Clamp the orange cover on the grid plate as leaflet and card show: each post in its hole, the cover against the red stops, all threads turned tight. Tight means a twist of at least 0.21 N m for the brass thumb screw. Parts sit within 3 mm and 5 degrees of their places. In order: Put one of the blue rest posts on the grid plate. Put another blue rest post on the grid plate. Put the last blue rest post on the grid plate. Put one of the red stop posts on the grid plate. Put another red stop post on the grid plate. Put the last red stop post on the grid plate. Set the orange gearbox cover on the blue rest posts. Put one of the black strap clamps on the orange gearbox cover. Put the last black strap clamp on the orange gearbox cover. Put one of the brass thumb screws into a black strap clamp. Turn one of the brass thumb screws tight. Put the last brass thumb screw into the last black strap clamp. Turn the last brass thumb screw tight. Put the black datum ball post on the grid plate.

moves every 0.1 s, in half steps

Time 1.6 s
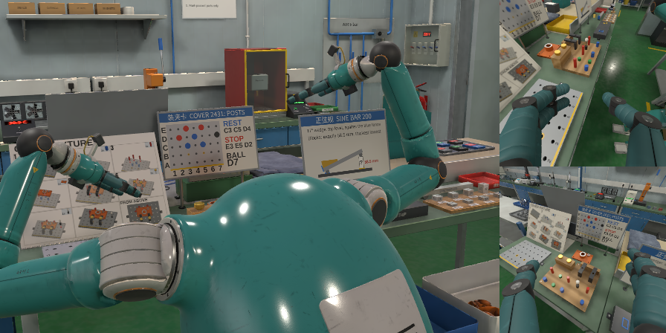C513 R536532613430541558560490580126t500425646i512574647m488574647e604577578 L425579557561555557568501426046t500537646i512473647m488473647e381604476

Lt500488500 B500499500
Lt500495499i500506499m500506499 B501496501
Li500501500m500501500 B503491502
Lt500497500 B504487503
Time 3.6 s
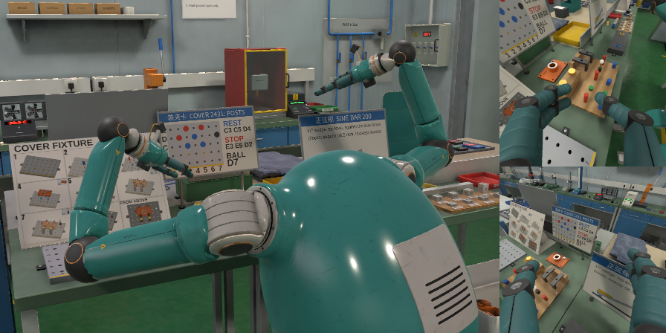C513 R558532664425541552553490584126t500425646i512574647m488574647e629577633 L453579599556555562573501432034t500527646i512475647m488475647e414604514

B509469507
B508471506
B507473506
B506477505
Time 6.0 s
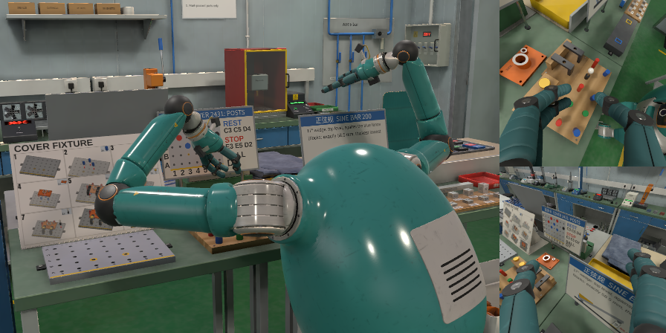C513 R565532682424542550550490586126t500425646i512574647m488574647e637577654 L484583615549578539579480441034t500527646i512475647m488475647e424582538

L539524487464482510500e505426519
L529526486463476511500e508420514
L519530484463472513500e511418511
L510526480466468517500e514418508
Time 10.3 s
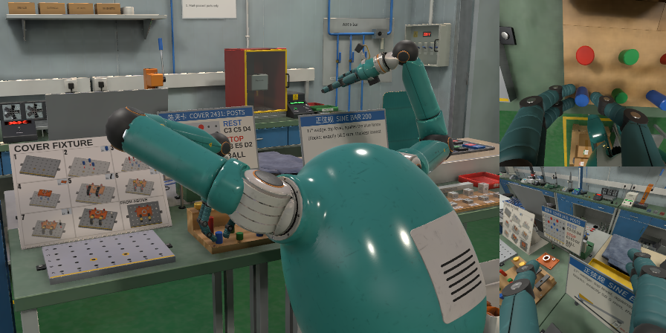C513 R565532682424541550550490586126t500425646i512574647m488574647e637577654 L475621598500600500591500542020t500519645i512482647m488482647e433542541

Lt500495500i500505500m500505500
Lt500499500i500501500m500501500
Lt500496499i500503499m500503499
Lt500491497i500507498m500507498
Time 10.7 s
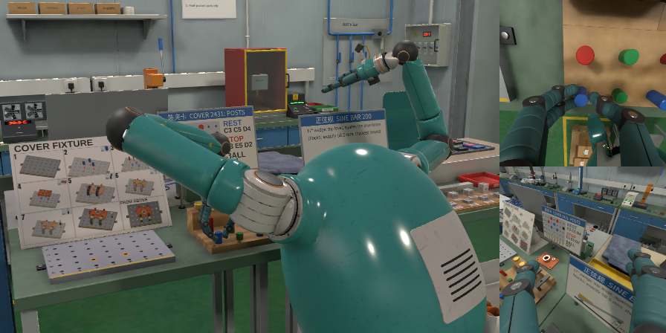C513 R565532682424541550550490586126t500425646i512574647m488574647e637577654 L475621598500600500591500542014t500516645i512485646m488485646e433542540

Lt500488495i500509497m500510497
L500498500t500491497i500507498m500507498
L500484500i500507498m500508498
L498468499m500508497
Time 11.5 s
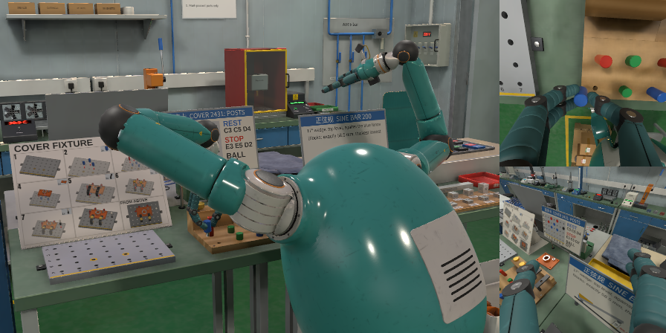C513 R565532682424541550550490586126t500425646i512574647m488574647e637577654 L466613596500600500591500542010t500514645i512487646m488487646e431540534

L398496482
L396496481t500492497i500506498m500506498
L394498480t500493497i500505498
L394496480
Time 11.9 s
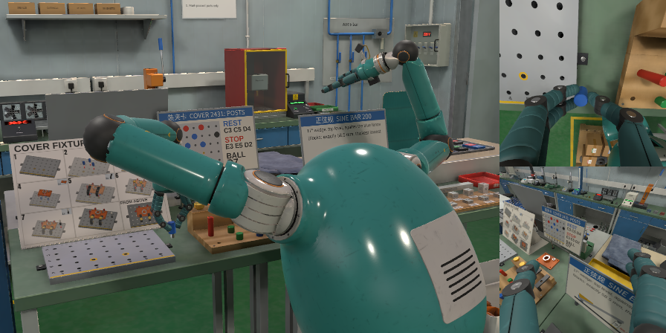C513 R565532682424541550550490586126t500425646i512574647m488574647e637577654 L443612592501600500591500542010t500514645i512487646m488487646e426543521

L394496480e492510460
L394496480e494508466
L394496480e495510474
L394496480
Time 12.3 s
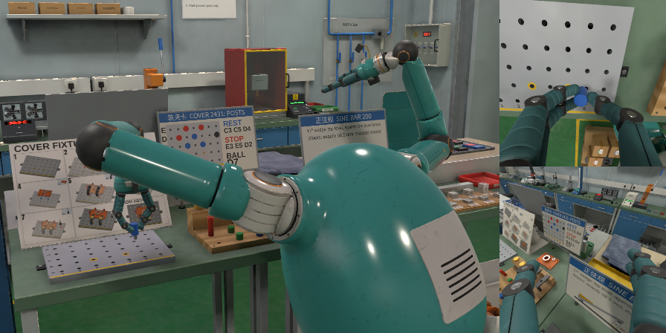C513 R565532682424541550550490586126t500425646i512574647m488574647e637577654 L419611587501600500591499542010t500514645i512487646m488487646e425545514

L394496480
L397496483
L410502484
L426506486
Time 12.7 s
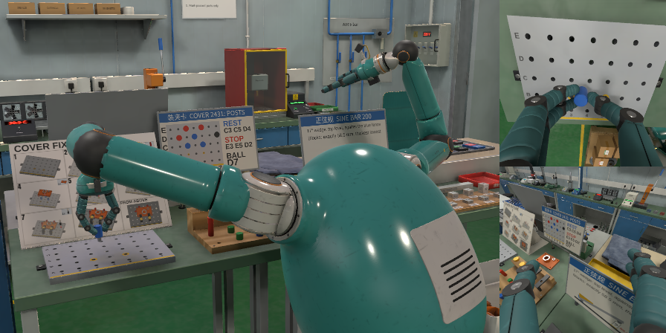C513 R565532682424541550550490586126t500425646i512574647m488574647e637577654 L398611583501600500591499542010t500514645i512487646m488487646e423549513

L456514491
L484522498
L496518500
L498508499501498503500
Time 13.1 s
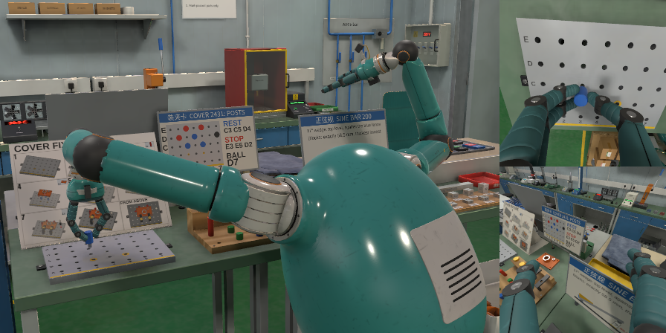C513 R565532682424541550550490586126t500425646i512574647m488574647e637577654 L394614583500600500591500542010t500514645i512487646m488487646e423551514

L500502500
hold
hold
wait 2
L503510499497500501500
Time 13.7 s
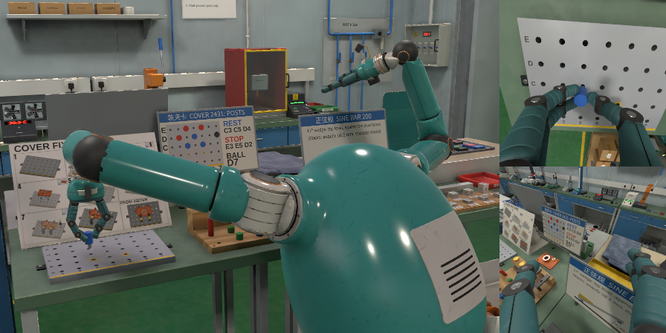C513 R565532682424541550550490586126t500425646i512574647m488574647e637577654 L394615583499600500591501542010t500514645i512487646m488487646e423551514

L504518500496502505500
L504520500e501496503
L503516499499500502500
L502512501
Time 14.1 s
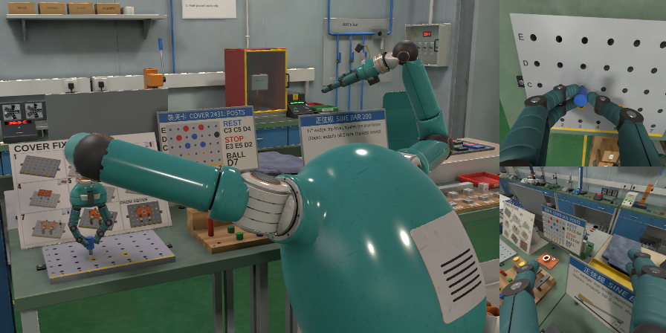C513 R565532682424541550550490586126t500425646i512574647m488574647e637577654 L395618583497600498591504542010t500514645i512487646m488487646e423551514

L500512500
hold
L500502500
hold
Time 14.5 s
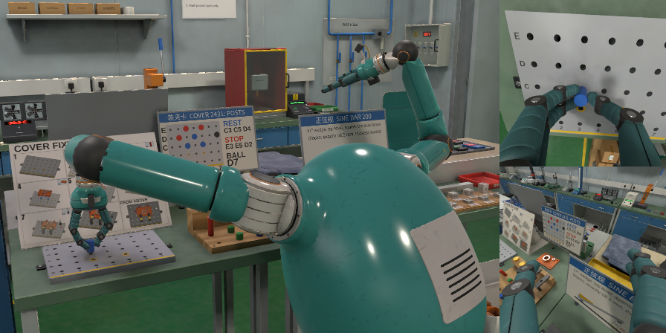C513 R565532682424541550550490586126t500425646i512574647m488574647e637577654 L395620583497600498591504542010t500514645i512487646m488487646e423552515

hold
L500504500
L500508500
L500510500
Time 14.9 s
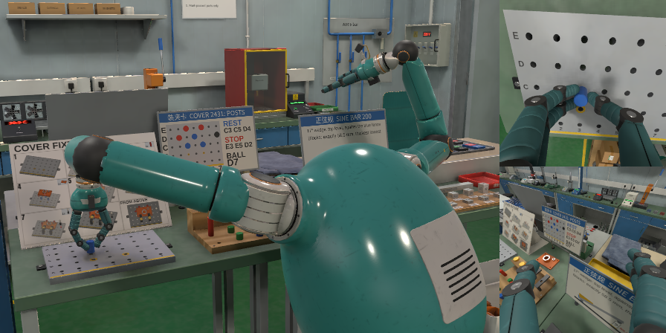C513 R565532682424541550550490586126t500425646i512574647m488574647e637577654 L395621583497600498591504542010t500514645i512487646m488487646e422552515

L500508500t500495498i500504498m500505498
L500504500t500498499i500501499m500502499
Lt500501500i500499500m500499500
Lt500502500i500498500m500498500
Lt500503500i500497500m500497500
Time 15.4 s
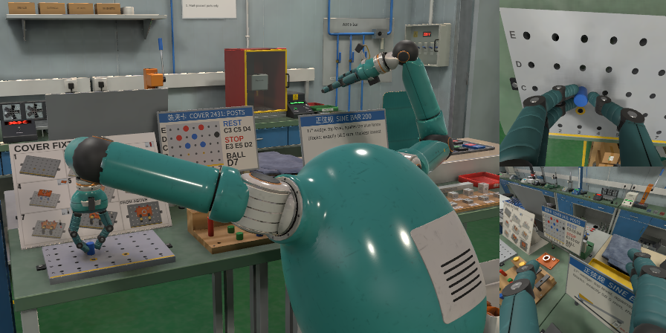C513 R565532682424541550550490586126t500425646i512574647m488574647e637577654 L395622583497600498591504542013t500516645i512486646m488485647e422552515

Lt500504500i500496500m500496500
Lt500509500i500490500m500490500
hold
Lm500494500
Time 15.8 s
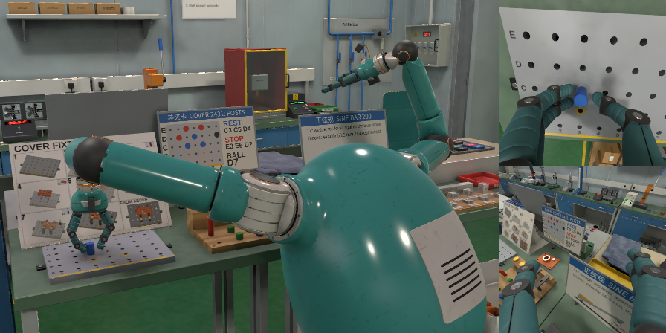C513 R565532682424541550550490586126t500425646i512574647m488574647e637577654 L395622583497600498591504542029t500524645i512478646m488477647e422552515

hold
hold
hold
L500496500
L500482500
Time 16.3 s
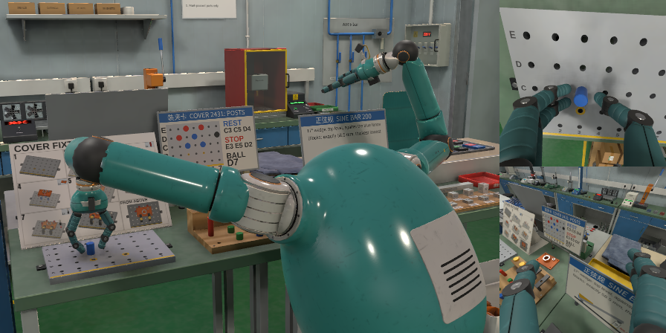C513 R565532682424541550550490586126t500425646i512574647m488574647e637577654 L395622583497600498591504542033t500526645i512475646m488475647e422552515

L502468501
L514458503
L529456507
L559470514
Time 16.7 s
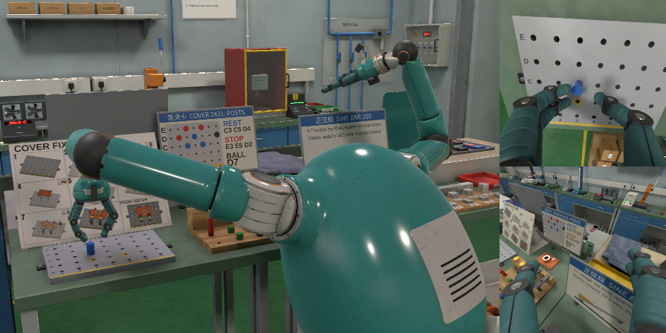C513 R565532682424541550550490586126t500425646i512574647m488574647e637577654 L398613583497600498591504542033t500526645i512475646m488475647e423549514

L586490523
L601498527
L606500526499500497500e507482520
L608500527e509478525
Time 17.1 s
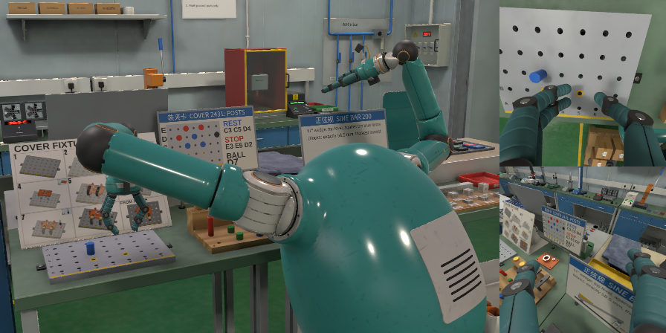C513 R565532682424541550550490586126t500425646i512574647m488574647e637577654 L418612589497600498591504542033t500526645i512475646m488475647e424546516

L607500529501500498500
L605500528
L605502528501500498500
L605500528501500496500
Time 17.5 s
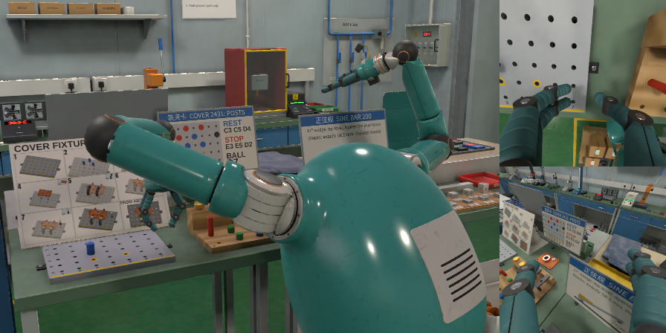C513 R565532682424542550550490586126t500425646i512574647m488574647e637577654 L442612595497600498591503542033t500526645i512475646m488475647e427543524

L606500526e520482553
L608500527
L607500529
L605500528501500498500
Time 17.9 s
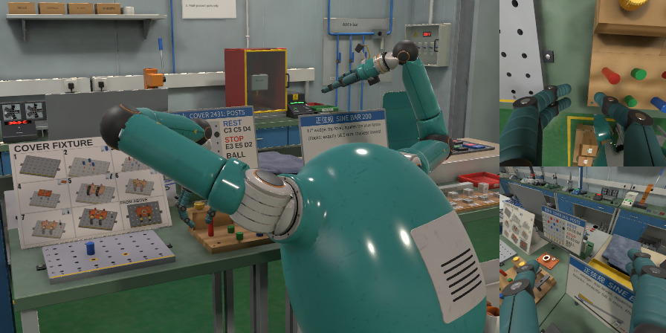C513 R565532682424542550550490586126t500425646i512574647m488574647e637577654 L465612601498600499591502542033t500526645i512475646m488475647e432539537

L605500528e538484567
L606500526501500498500e547482568
L606500526e549486566
L599500526501500498500e552492565
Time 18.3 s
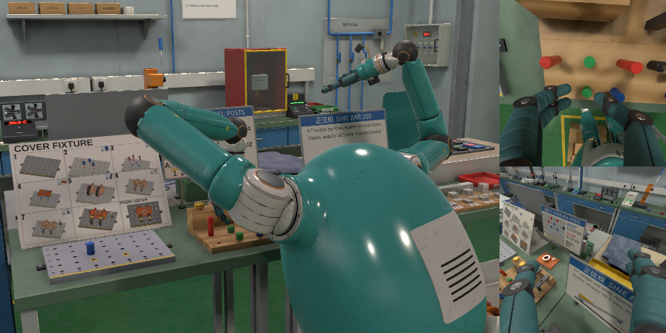C513 R565532682424542550550490586126t500425646i512574647m488574647e637577654 L489612607499600499591501542033t500526645i512475646m488475647e442536552

L587500523e549494556
L558510516e532502538
L529516507501502498500e515506521
L511512504
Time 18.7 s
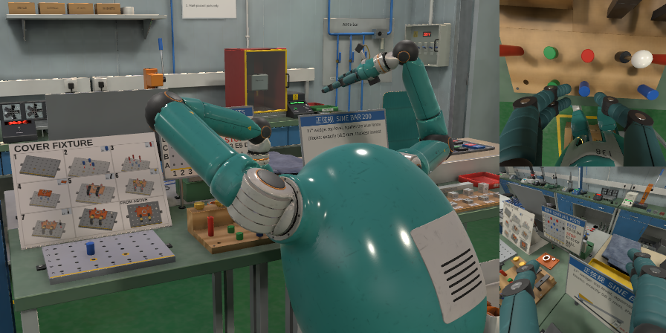C513 R565532682424541550550490586126t500425646i512574647m488574647e637577654 L502614610500600499591500541033t500526645i512475646m488475647e450536561

L504506501501500498500
hold
hold
hold
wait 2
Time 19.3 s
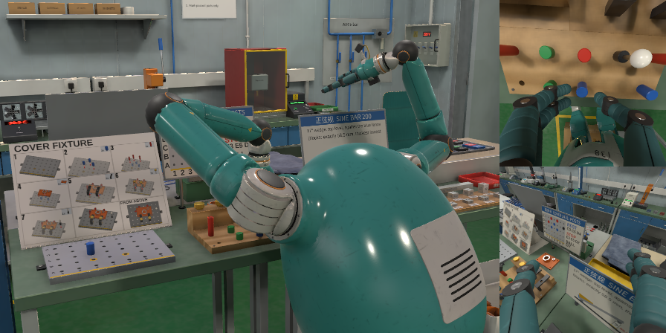C513 R565532682424541550550490586126t500425646i512574647m488574647e637577654 L503614610501600500591500541033t500526645i512475646m488475647e450536561

L500514500t500499500m500501500
L501526498t500495499i500503500m500504499
L499532497t500499500i500500501m500501500
L500530500t500495499i500504499m500504499
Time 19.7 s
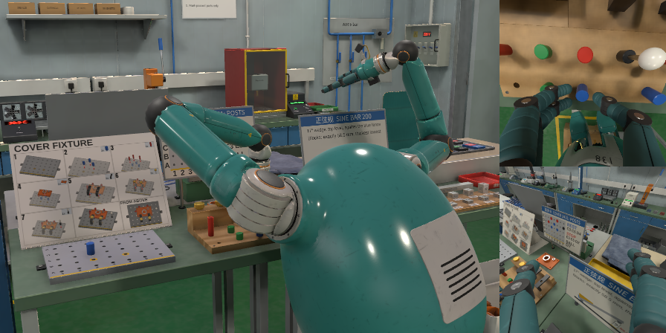C513 R565532682424541550550490586126t500425646i512574647m488574647e637577654 L503619610501600500591500542029t500523645i512476646m488477646e450539562

L500518500t500500501i500502500m500501500
L500506500t500497499i500503499m500503499
L500500500t500502501i500500501m500500501
Lt500497501i500503501m500502501
Lt500497501i500505501m500503501
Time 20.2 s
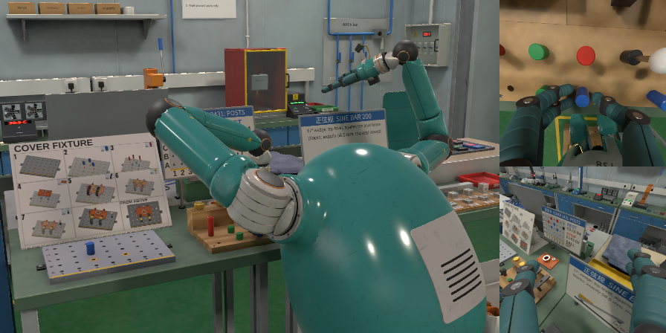C513 R565532682424541550550490586126t500425646i512574647m488574647e637577654 L503621610501600500591500542026t500522645i512479647m488479647e449540563

Lt500495500i500505500m500505500
Lt500494500i500506500m500505500
Li500505500m500505500
Lt500497499i500503499m500502499
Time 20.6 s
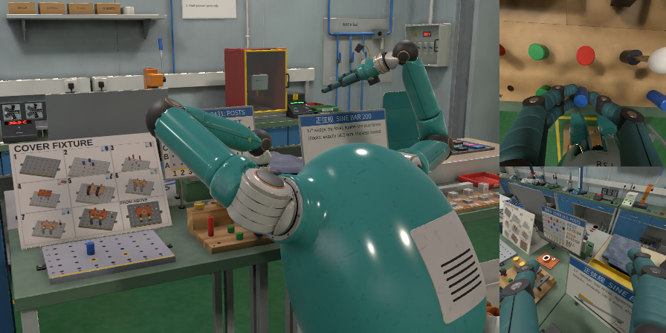C513 R565532682424541550550490586126t500425646i512574647m488574647e637577654 L503621610501600500591500541014t500516646i512485647m488484647e450540563

L500498500t500495497i500504498m500504498
L500484500t500491496i500506497m500507497
L498464499t500491496i500507497
L490440498m500507498
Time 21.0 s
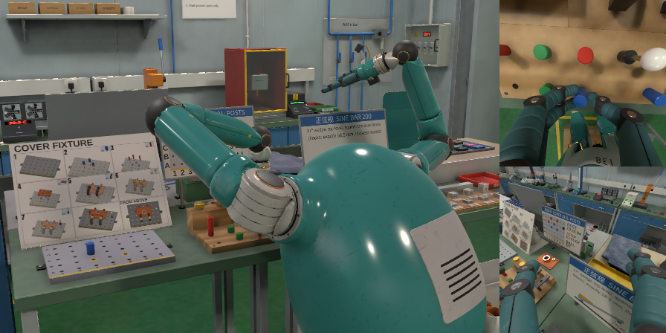C513 R565532682424541550550490586126t500425646i512574647m488574647e637577654 L503617610501600500591500541010t500514644i512487646m488485646e449538562

L477424498t500491497i500507498m500508498
L449432493e478472453
L419454488m500508497e462486442
L399478484t500490496i500508497e453504439
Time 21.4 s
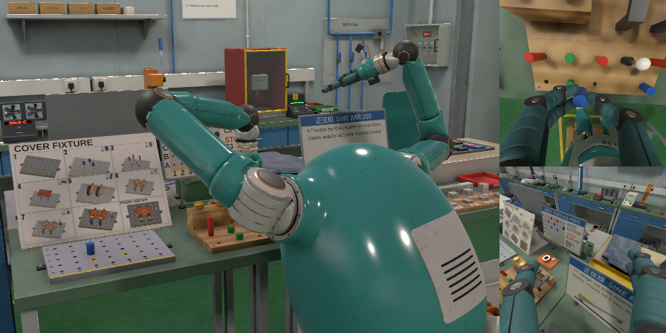C513 R565532682424541550550490586126t500425646i512574647m488574647e637577654 L492604609501600500591499541010t500514645i512487646m488486646e444533552

L393494484e452516441
L390500485e456520442
L390500485e462516442
L390500485
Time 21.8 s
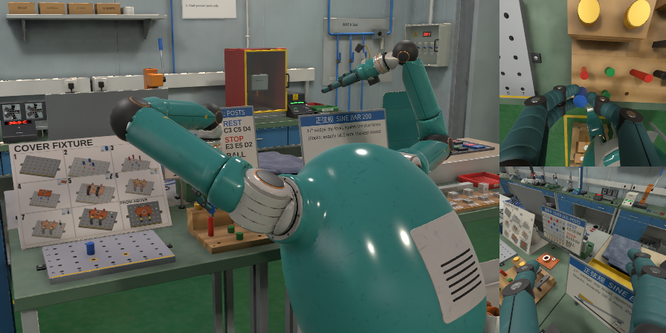C513 R565532682424541550550490586126t500425646i512574647m488574647e637577654 L468603605501600500591499542010t500514645i512487646m488486646e434537539

L392500486
L392500486
L391500483
L391500483e485514466
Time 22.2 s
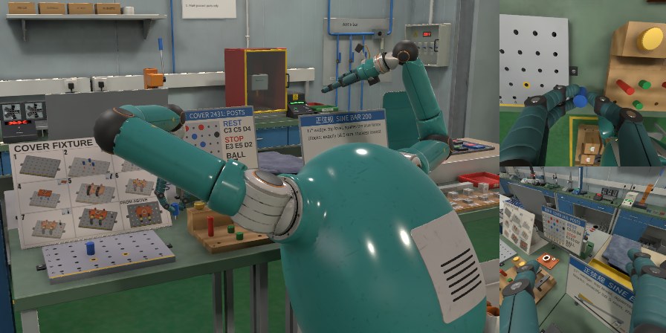C513 R565532682424541550550490586126t500425646i512574647m488574647e637577654 L444603602501600500591499542010t500514645i512487646m488486646e429541529

L392500486e489510472
L392500486e490514481
L390500485e492514486
L390502485
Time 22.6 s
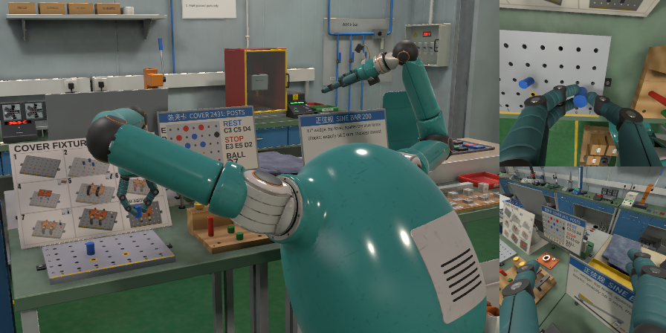C513 R565532682424542550550490586126t500425646i512574647m488574647e637577654 L420603599501600500591499541010t500514645i512487646m488486646e426544525

L394506485
L413528487
L436552492
L465552497
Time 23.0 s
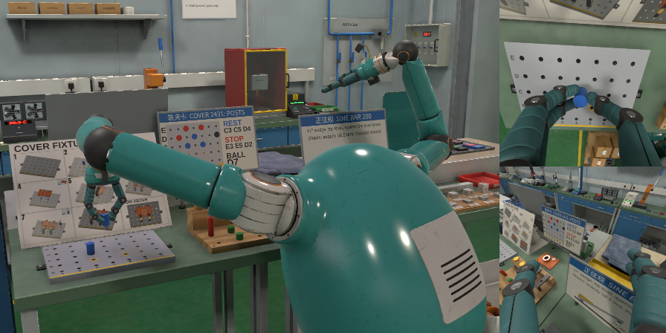C513 R565532682424541550550490586126t500425646i512574647m488574647e637577654 L401609596501600499591499542010t500514645i512487646m488486646e425550526

L487538499
L500522500
L502510501
L500502500
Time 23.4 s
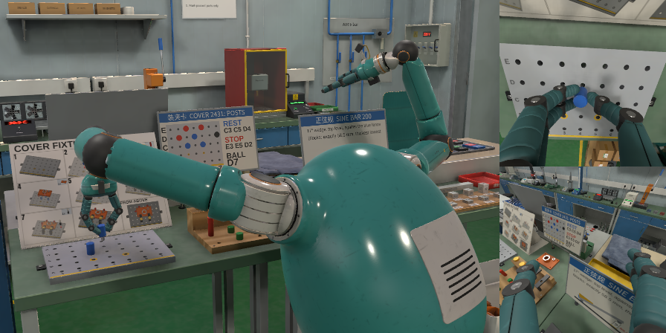C513 R565532682424541550550490586126t500425646i512574647m488574647e637577654 L399615596501600499591500542010t500514645i512487646m488486646e424553526

hold
hold
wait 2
L504510501497500503500
L505518504494500509500
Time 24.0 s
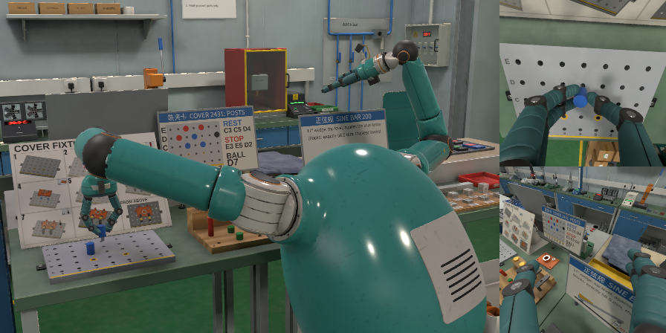C513 R565532682424541550550490586126t500425646i512574647m488574647e637577654 L399616596500600499591501542010t500514645i512487646m488486646e424553526

L505520504495500507500
L502516501497500503500
L501514498
L500512500
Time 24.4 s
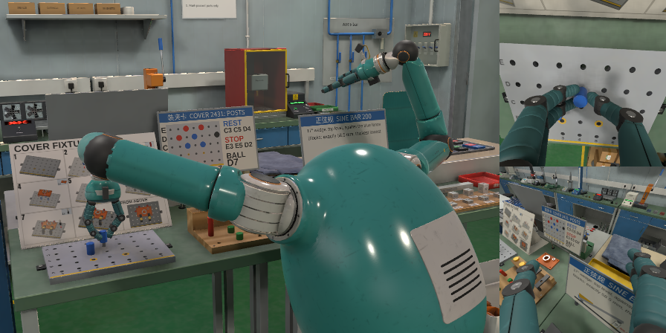C513 R565532682424541550550490586126t500425646i512574647m488574647e637577654 L400620596496600496591505541010t500514645i512487646m488486646e424554527

hold
L500502500
hold
hold
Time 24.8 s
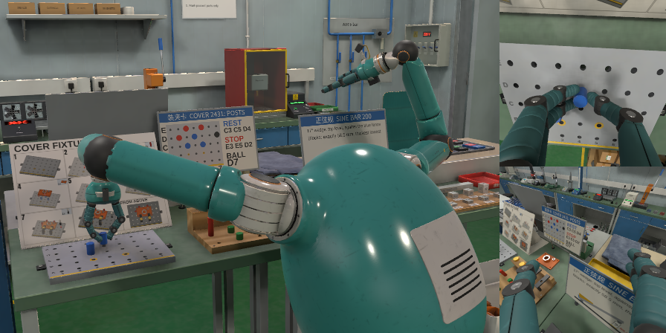C513 R565532682424541550550490586126t500425646i512574647m488574647e637577654 L400620596496600496591505541010t500514645i512487646m488486646e424554527

L500504500
L500508500
L500510500
L500510500t500492497i500505498m500507498
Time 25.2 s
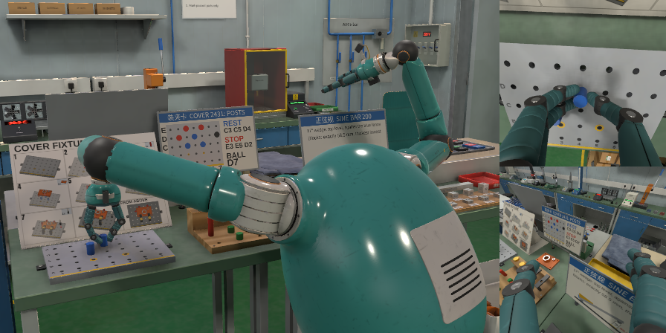C513 R565532682424541550550490586126t500425646i512574647m488574647e637577654 L400622596496600496591505541010t500514645i512487646m488486646e424555528

Lt500497499i500502499m500502499
Lt500501500i500499500m500499500
Lt500502500i500498500m500498500
Lt500503500i500497500m500497500
Lt500504500i500496500m500496500
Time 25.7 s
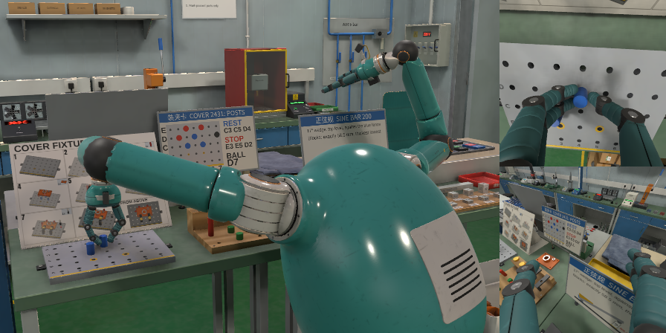C513 R565532682424541550550490586126t500425646i512574647m488574647e637577654 L400623596496600496591505541015t500516645i512485646m488483646e424555528

Lt500510500i500490500m500491500
Lm500493500
hold
hold
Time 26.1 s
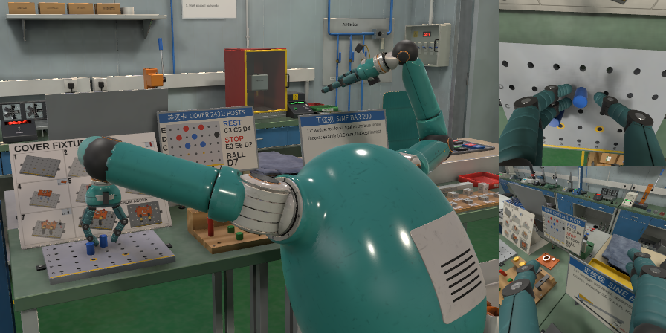C513 R565532682424541550550490586126t500425646i512574647m488574647e637577654 L400623596496600496591505541033t500526645i512476646m488476646e424555528

hold
hold
L500496500
L500482500
L502464501e506478502
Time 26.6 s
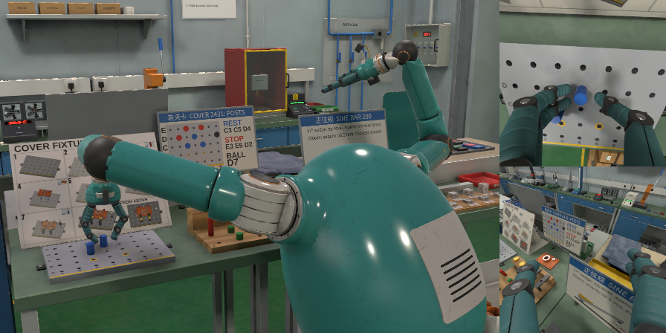C513 R565532682424541550550490586126t500425646i512574647m488574647e637577654 L400620596496600496591505541033t500526645i512475646m488476646e424554527

L510444502
L526430506
L556446511
L583468518
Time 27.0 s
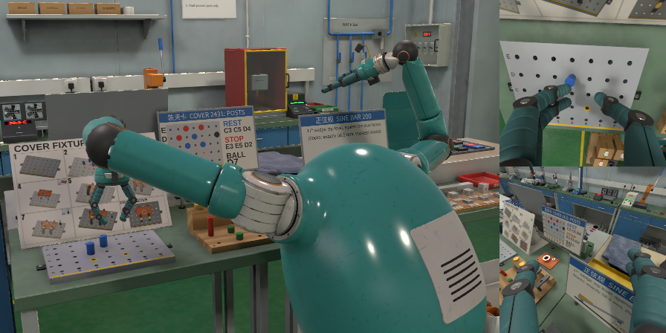C513 R565532682424541550550490586126t500425646i512574647m488574647e637577654 L409608598496600496591505541033t500526645i512475646m488476646e426548527

L600486520
L607496523501500498500
L609502523e512482520
L609500523e516480530
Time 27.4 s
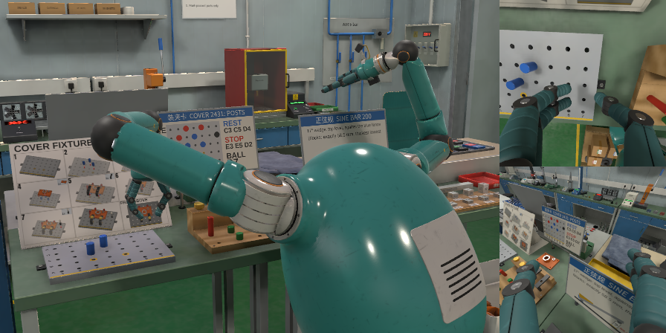C513 R565532682424541550550490586126t500425646i512574647m488574647e637577654 L432607603496600497591505541033t500526645i512475646m488476646e428544530

L609500523501500498500e515486532
L607500523e518488537
L607500523501500496500e522486543
L608502521e525486546
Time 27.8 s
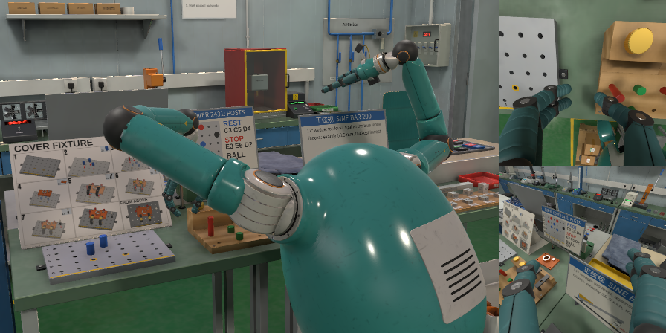C513 R565532682424541550550490586126t500425646i512574647m488574647e637577654 L456607607498600497591503541033t500526645i512475646m488476646e432541538

L607500523e530486550
L609500523503500499500e535484552
L609500523
L607498523501498498500
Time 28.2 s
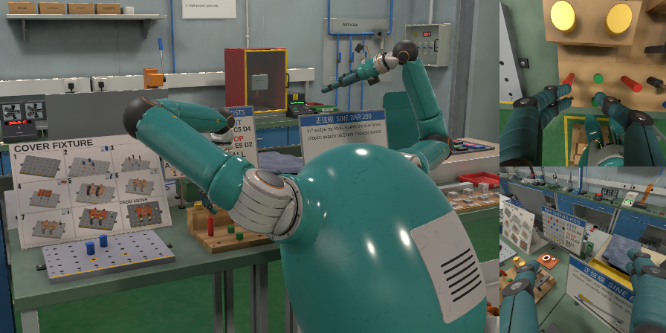C513 R565532682424542550550490586126t500425646i512574647m488574647e637577654 L480607612498600498591503542033t500526645i512475646m488476646e440537550

L607500523
L607500523501500498500
L607500523e560490556
L607500523503500497500e568486552
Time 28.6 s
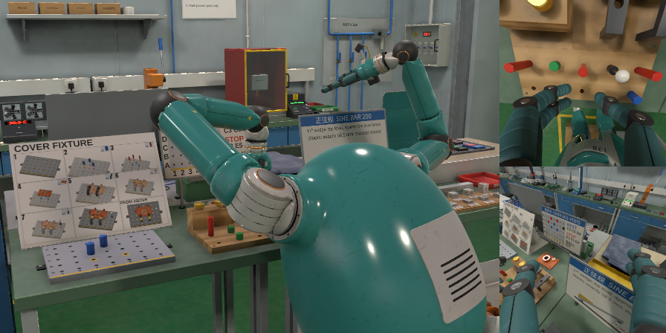C513 R565532682424542550550489586126t500425646i512574647m488574647e637577654 L503607617499600499591502542033t500526645i512475646m488476646e452535563

L609502523
L606502524
L595512522
L580524516501500498500
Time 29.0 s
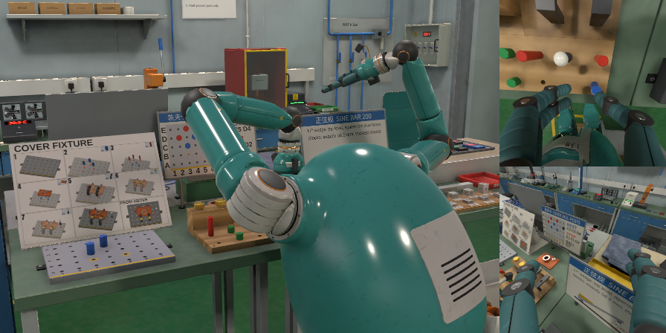C513 R565532682424542550550490586126t500425646i512574647m488574647e637577654 L525609622499600499591501542033t500526645i512475646m488476646e468535574

L550532509
L520532504
L504522501
L500510500
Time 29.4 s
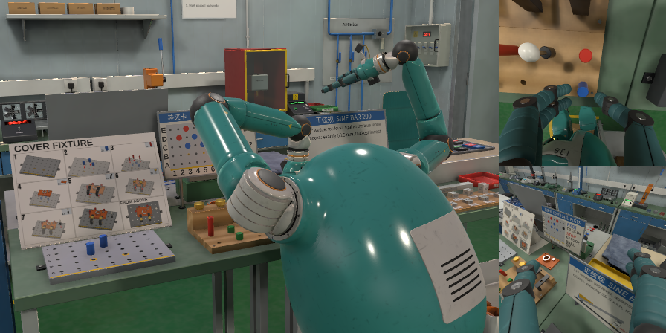C513 R565532682424542550550489586126t500425646i512574647m488574647e637577654 L530614623500600499591500542033t500526645i512475646m488476646e473538578

hold
hold
hold
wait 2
L502512501
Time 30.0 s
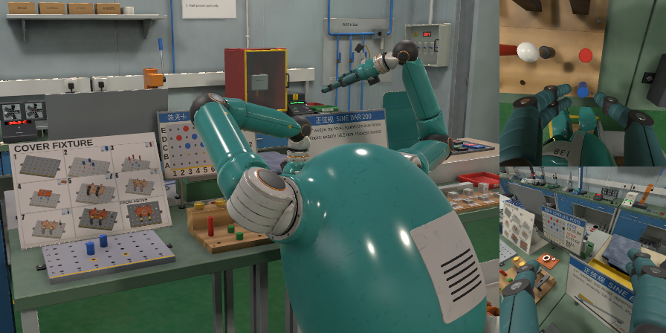C513 R565532682424541550550490586126t500425646i512574647m488574647e637577654 L530614623500600500591500542033t500526645i512475646m488476646e473539578

L502526501t500496499i500503499m500503499
L501534498t500499500i500500501m500501500
L500530500t500496499i500503500m500503500
L500518500t500499501i500501501m500501501
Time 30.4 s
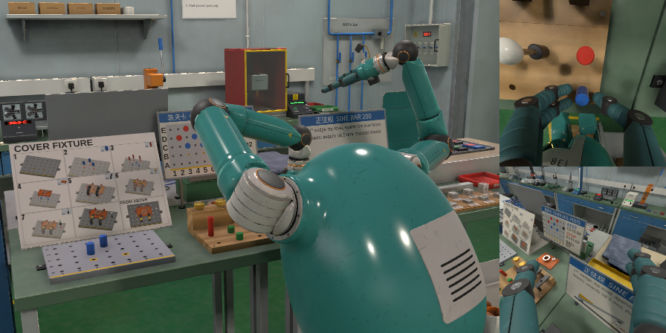C513 R565532682424542550550490586126t500425646i512574647m488574647e637577654 L530621623500600499591500542029t500523644i512477646m488478646e473542579

Lt500498500i500502500m500501500
L500500500t500494499i500505499m500505499
Lt500499500i500501500m500502500
Lt500496499i500504499m500504499
